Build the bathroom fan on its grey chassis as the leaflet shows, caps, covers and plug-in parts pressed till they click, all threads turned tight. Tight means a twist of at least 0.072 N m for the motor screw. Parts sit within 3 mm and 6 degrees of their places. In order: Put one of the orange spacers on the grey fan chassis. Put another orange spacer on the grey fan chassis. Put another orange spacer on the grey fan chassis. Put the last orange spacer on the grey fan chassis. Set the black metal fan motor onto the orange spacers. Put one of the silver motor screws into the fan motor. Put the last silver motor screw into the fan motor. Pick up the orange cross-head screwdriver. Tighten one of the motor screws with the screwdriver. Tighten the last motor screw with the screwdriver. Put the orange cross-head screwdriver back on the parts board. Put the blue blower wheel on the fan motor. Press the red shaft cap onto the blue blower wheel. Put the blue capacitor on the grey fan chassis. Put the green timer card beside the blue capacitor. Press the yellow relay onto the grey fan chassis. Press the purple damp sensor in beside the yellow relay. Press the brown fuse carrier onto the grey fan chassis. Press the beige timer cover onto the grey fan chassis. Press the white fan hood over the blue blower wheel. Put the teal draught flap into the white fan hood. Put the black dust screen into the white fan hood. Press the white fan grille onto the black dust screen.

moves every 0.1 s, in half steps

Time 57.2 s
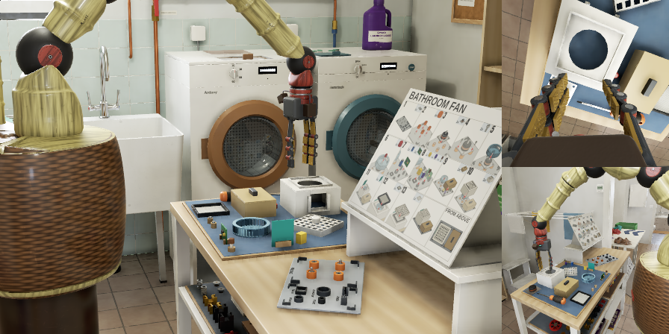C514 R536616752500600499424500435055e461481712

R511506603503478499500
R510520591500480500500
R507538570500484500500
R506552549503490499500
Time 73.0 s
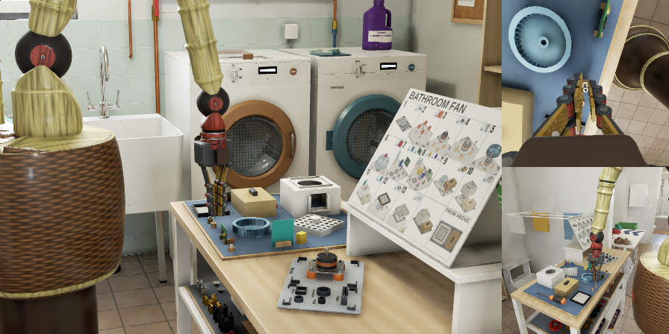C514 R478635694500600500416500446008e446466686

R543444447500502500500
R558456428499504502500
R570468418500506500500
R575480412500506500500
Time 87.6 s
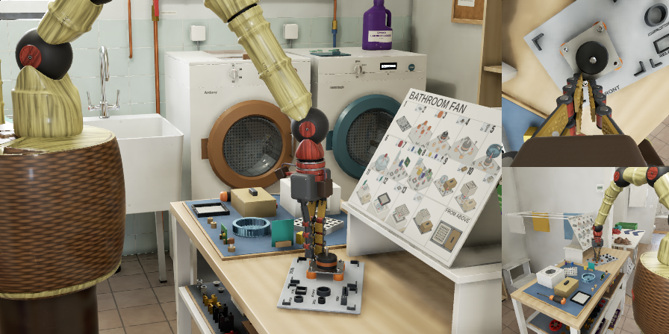C514 R535640629503600497439500421008e469488648

R498506499
R498504499
R497496501
hold
hold
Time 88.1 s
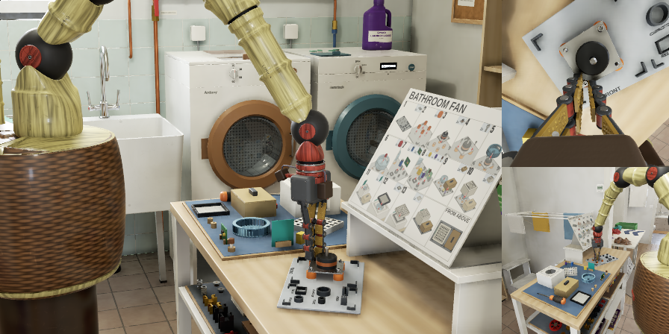C514 R535641629503600497439500421008e469489648

hold
hold
hold
R498494499500500500510
R498494499500500500505
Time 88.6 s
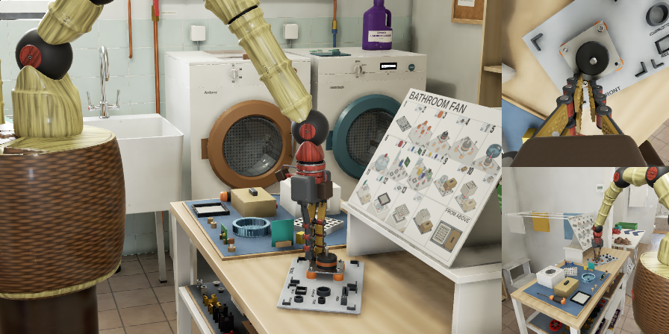C514 R535641629503600497439500421008e469489648

hold
hold
hold
hold
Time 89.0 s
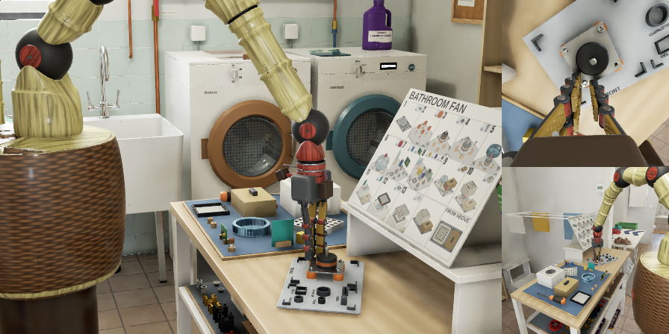C514 R535641629503600497439500421013e469489648

hold
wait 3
R495494502
hold
hold
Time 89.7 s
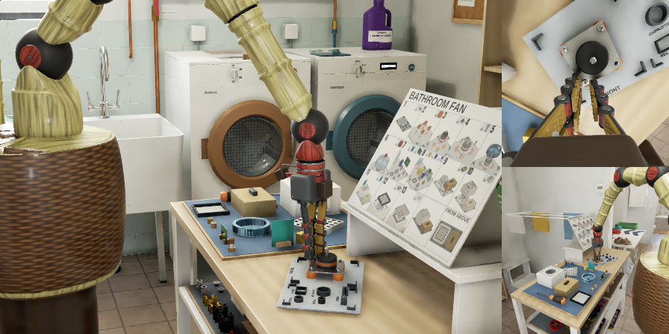C514 R534640630503600497439500421013e469489648

R496496500
hold
R497494501
R497480501
R496460505
R491442514498498499500
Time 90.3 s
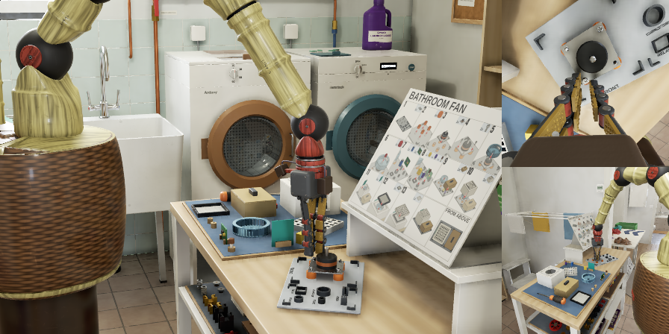C514 R534637630503600497439500421013e468486649

R486436529500496500525
R481438549500490500500
R475448566500484500500
R467464584502480501500
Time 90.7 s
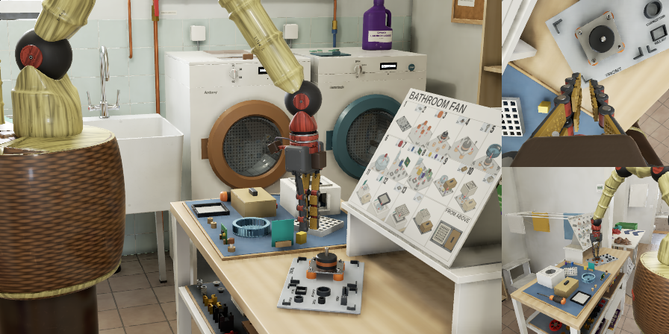C514 R531625639504600497445500417013e462475655

R464476596501478503500
R460486603501476503500
R462492604501476503500
R460496603502476501500
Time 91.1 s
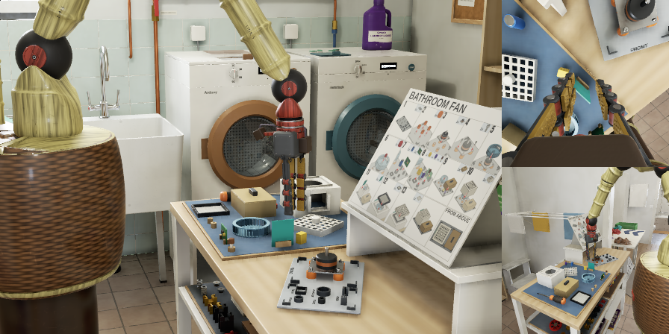C514 R524622660503600498459499409038e458470666

R460498603502476501500
R459496605502476501500
R459496605504476502500
R459496605504476502500
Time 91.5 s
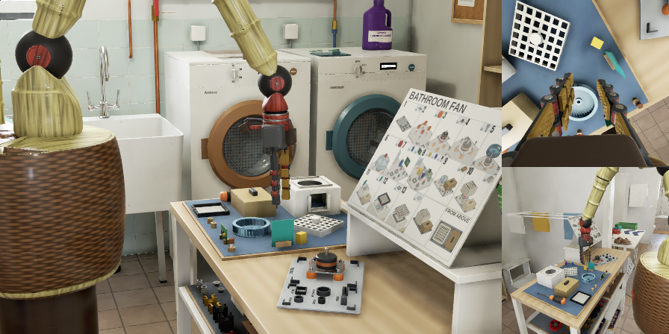C514 R516622682503600499476499403038e454467678

R459498605501476503500
R462496604501476503500
R459498605502476501500
R459498605502476501500
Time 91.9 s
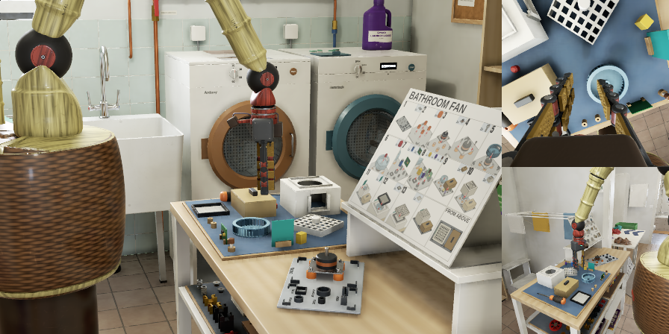C514 R509622703502600499493499400038e450466690

R459496605502476501500
R462494604504476502500
R462496604504476502500
R462496604501476503500
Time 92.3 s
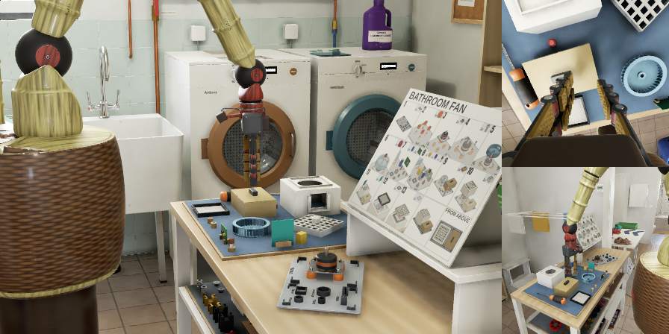C514 R501622725502600500510499401038e446466701

R462498604501476503500
R462502604502476501500
R461508601502478501500
R465516592502480501500
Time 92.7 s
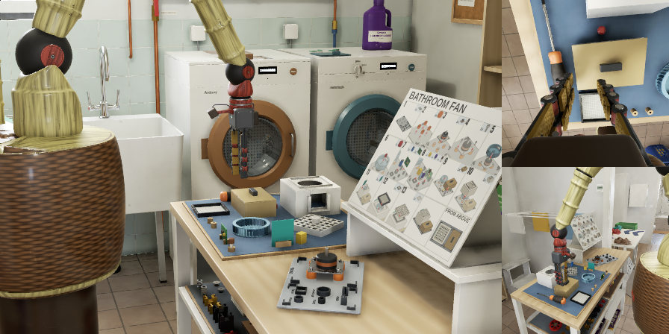C514 R493623747501600499527499404038e442468714

R470528577504482502500
R481534549
R492532521502496501500
R498518504
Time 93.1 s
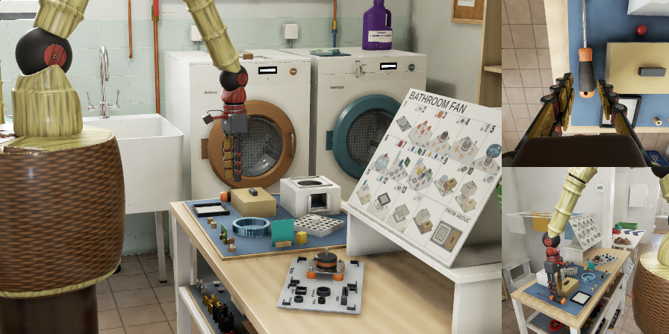C514 R489630759500600499535499406038e442474722

hold
hold
hold
hold
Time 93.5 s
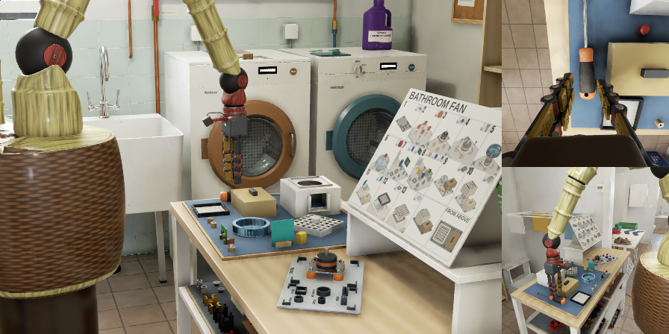C514 R489631759500600500535500406038e442474722

R502500496
R504500495
hold
hold
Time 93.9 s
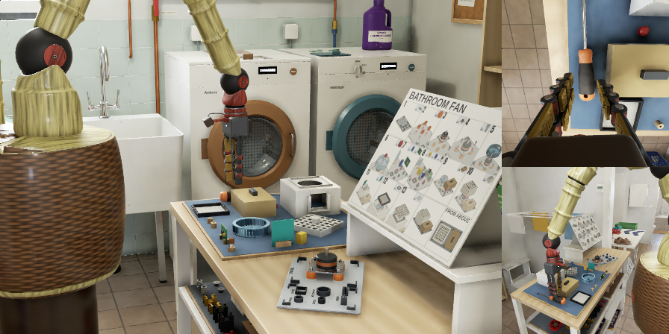C514 R490631759500600500535500406038e443475722

hold
R499514497
R502534496
R500550496
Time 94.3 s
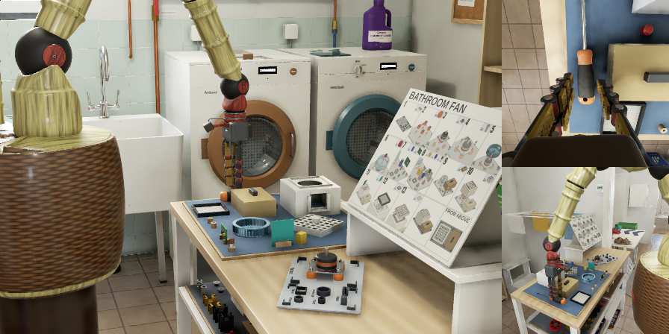C514 R490636758500600500535500406038e444477723

R501548498
R499542497
R501528498501498498489
R500512496
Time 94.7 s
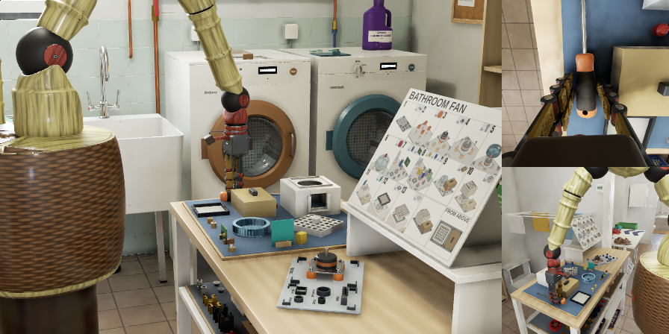C514 R490644759500600500536500407038e447484726

hold
R500496496
hold
hold
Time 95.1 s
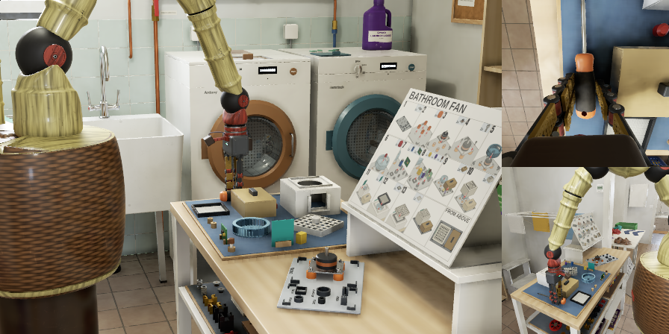C514 R490644758501600500536500407032e448484725

R499498497500500500493
R499498497500500500504
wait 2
R500480496
R498458495
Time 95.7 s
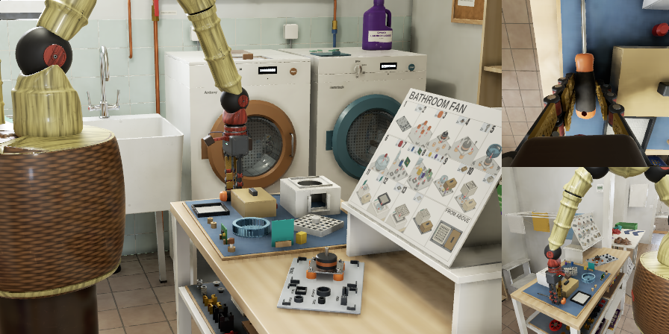C514 R490644758501600500536499407032e447484725

R501430489
R499416479501500503500
R499414464500500504500
R498424453497500505500
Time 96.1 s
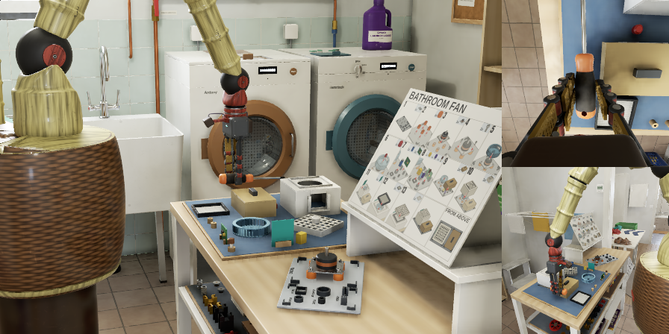C514 R489629754500600500536500407032e443472719

R499438437497500505500
R498448424497500507500
R498460406496500509500
R499470395495498511500
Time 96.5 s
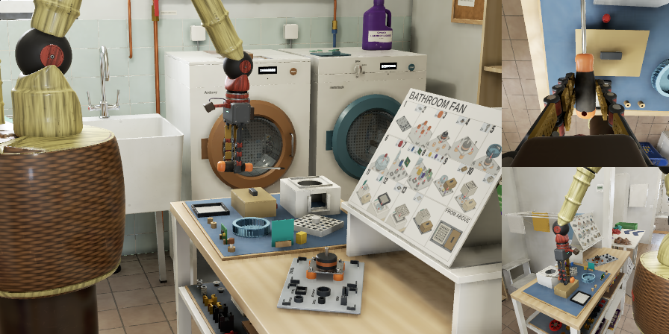C514 R489618739495600499536501407032e440463708

R499480389493498510500
R501486385493498510500
R501490385493498510500
R503490386495498511500
